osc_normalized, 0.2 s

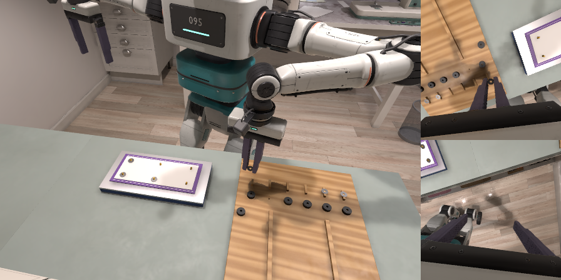R 299 -329 230, 0 0 -100, 0 -100 0, 128. L 330 312 78, -1 1 -100, 16 -99 -1, 16. Base. Camera 766 479 587, -61 -42 -67, -57 82 0

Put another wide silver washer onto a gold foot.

[0.000, 0.000, 0.000, 0.000, 0.000, 0.000, -1.00, 0.122, -0.272, -0.003, 0.000, 0.000, 0.000, 0.82, 0.000, 0.000, 0.000]
